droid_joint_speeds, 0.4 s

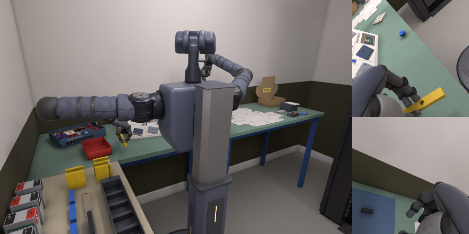R joints 111 55 -89 73 70 -79 35, 654 -446 332, 5 -6 -100, 94 -34 7, 12, tips 15 28 124, 15 66 125, 6 44 74, -10 40 66, -22 39 59. L joints 102 78 -117 122 117 -53 -61, 370 248 68, 0 0 -100, 0 100 0, 9, tips 15 -34 124, 24 -57 126, 6 -58 125, -10 -40 60, -21 -40 54. Torso joints 694. Base. Camera -701 431 547, 86 -40 -31, -42 -91 1

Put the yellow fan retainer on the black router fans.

[0.00, 0.00, 0.00, 0.00, 0.00, 0.00, 0.00, 0.87, 0.000, 0.000, 0.000, 0.000, 0.000, 0.000, 0.000, 0.000, 0.000, 0.000, 0.000, 0.000, 0.000, 0.000, 0.000, 0.16, 0.07, 0.21, 0.05, 0.14, -0.28, 0.14, 1.00, 0.000, 0.000, 0.000, 0.000, 0.000, 0.000, 0.000, 0.000, 0.000, -0.001, -0.003, -0.007, -0.001, -0.004, -0.005, 0.000, 0.000, 0.000, 0.000]
